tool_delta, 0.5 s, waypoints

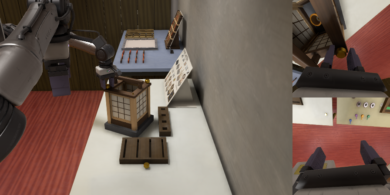R -208 264 612, 0 100 0, 24 0 -97, 94. L -211 585 1307, -1 100 2, -84 0 -55, 35. Base. Camera 854, -1 45 89, 100 2 0

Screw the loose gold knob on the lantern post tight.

L500500500500500506480
